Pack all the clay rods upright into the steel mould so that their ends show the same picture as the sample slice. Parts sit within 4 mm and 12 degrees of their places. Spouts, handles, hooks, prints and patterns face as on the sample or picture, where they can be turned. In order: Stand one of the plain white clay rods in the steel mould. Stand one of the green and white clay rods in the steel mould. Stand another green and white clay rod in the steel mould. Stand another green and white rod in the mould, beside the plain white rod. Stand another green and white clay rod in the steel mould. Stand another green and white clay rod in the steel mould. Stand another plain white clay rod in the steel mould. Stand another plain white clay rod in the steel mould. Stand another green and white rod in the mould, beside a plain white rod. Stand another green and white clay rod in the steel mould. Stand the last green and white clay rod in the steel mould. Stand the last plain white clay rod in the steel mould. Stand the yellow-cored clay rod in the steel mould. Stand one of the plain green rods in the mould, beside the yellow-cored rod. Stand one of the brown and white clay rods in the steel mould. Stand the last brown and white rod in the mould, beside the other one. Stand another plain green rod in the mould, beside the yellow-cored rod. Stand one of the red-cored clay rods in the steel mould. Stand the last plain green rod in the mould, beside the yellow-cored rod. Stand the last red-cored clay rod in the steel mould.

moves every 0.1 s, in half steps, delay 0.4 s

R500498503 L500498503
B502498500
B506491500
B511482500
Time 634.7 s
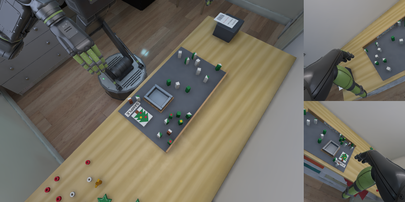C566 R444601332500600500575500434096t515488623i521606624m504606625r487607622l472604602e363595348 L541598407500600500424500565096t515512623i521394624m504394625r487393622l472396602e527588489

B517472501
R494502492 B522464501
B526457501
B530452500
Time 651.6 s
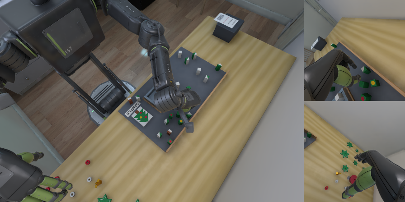C566 R432602244500600500576500435096t515488623i521606624m504606625r487607622l472604602e351595259 L532650300500600501414500448010t515471625i515435626m506456574r490459566l479461560e490605362

hold
hold
hold
hold
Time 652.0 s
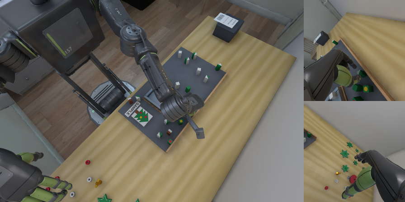C566 R431602244500600500576500435096t515488623i521606624m504606625r487607622l472604602e351595259 L534651298500600501419500441010t515471625i515435626m506456574r490459566l479461560e477601352

L493502505
L492506506500502500500
L495510506
L499514507
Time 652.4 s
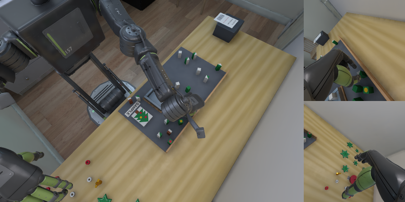C566 R432601244500600500576500435096t515488623i521606624m504606625r487607622l472604602e351595259 L534651298500600501419500441010t515471625i515435626m506456574r490459566l479461560e477601352

L496512505
L498510506
hold
hold
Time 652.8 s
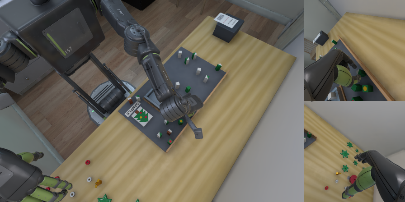C566 R432601244500600500576500435096t515488623i521606624m504606625r487607622l472604602e351595259 L533654298500600501419500442010t515471625i515435626m506456574r490459566l479461560e480603354

hold
L498498506
Lt500494500i501506500
L498500506e472496486
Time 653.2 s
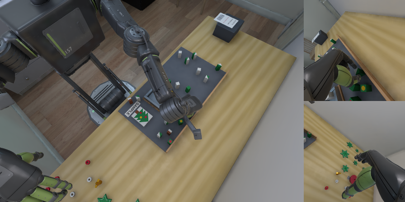C566 R432601244500600500576500435096t515488623i521606624m504606625r487607622l472604602e351595259 L533655298500600501419500442010t515471625i515435626m506456574r490459566l479461560e480604354

L499502504t500494500i500506500e469494481
Lt500497499i500503499e482498490
Lt501495498i501506498m500500498r500500499l500500498
L499496507m500500497r500500497
L499492507m500500497l500500497e498498499
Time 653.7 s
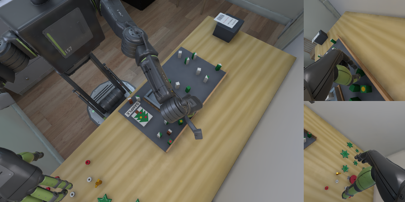C566 R431601244500600500576500435096t515488623i521606624m504606625r487607622l472604602e350595259 L533656298500600501419500442004t515467625i515439626m506456574r490459566l479461560e476603351

L499486504500504500500t500495499m500500497r500500497e515500507
L496478505500508500500e546504529
L495466509500516500500m500500498l500499498e572502552
L491456513500526500500e576490559
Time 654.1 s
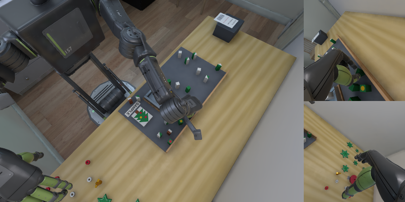C566 R432601244500600500576500435096t515488623i521606624m504606625r487607622l472604602e351595259 L533655298500600501419500442004t515467625i516440626m506456571r491459563l479461557e476603351

L484454518499536502500
L477456520499544502500
L471462525500548503500
L464466527502552501500
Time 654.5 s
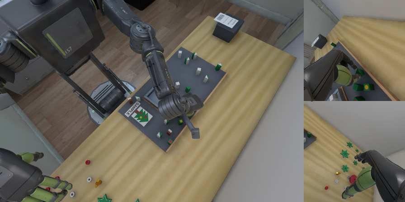C566 R432601244500600500576500435096t515488623i521606624m504606625r487607622l472604602e351595259 L532647299501600501411501455004t515467625i516440626m506456569r491459561l479460555e490603361

L461474530500554500500
L458480533499554502500e540496570
L456486536499554502500
L456490536500554500500
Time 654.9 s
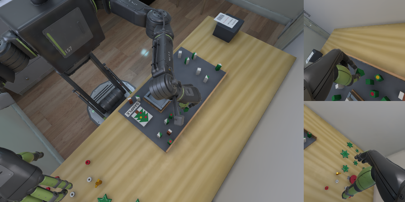C566 R432601244500600501576500435096t515488623i521606624m504606625r487607622l472604602e350595259 L527641304501600501401501485004t515467625i516440626m506456569r491459561l479460555e503602376

L456496536500552500500
L457498534500552503500
L457506534500548503500
L460512534500540500500
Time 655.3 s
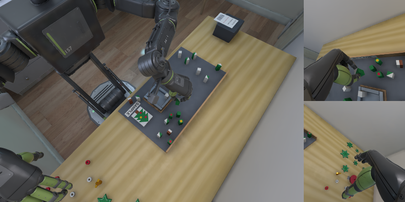C566 R432601244500600501576500435096t515488623i521606624m504606625r487607622l472604602e350595259 L517638311502600500405502530004t515467625i516440626m506456569r491459561l479460555e511602391

L471514525500528500500
L485512514499518502500
L493508508499510502500
Le502496507
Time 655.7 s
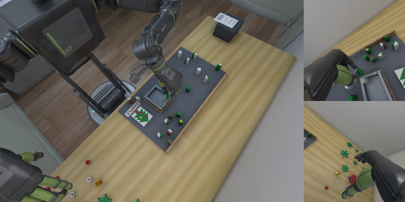C566 R432601244500600501576500435096t515488623i521606624m504606625r487607622l472604602e350595259 L509639318502600500418501557004t515467625i516440626m506456569r491459561l479460555e515605404

hold
hold
L501500498502494501500
L502502494502488501500
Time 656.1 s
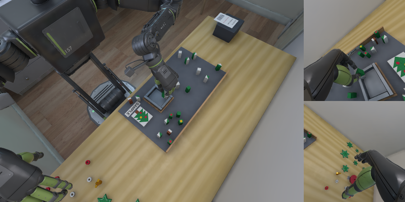C566 R432602244500600501576500435096t515488623i521606624m504606625r487607622l472604602e350595259 L507641319501600500423501564004t515467625i516440626m506456569r491459561l479460555e515606407

L501508496
L500516500
L502524504
L503528505
